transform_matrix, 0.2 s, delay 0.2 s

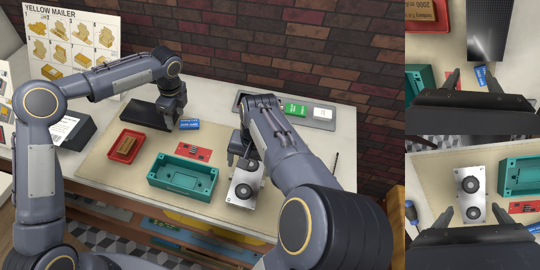R 470 -135 895, 0 0 -100, -5 100 0, 92. L 578 141 873, 0 0 -100, 100 -3 -1, 60. Base. Camera 69 -184 1542, 56 25 -79, 37 -93 -4
right matrix: -0.999 -0.047 0.001 0.470 -0.047 0.999 0.004 -0.135 -0.002 0.004 -1.000 0.895; gripper: 0.092
left matrix: 0.030 1.000 -0.005 0.578 1.000 -0.030 0.005 0.141 0.005 -0.005 -1.000 0.873; gripper: 0.060
base: 0.000 0.000 0.000

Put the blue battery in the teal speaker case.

left matrix: -0.267 0.964 -0.002 0.603 0.964 0.267 0.004 0.116 0.005 -0.001 -1.000 0.874
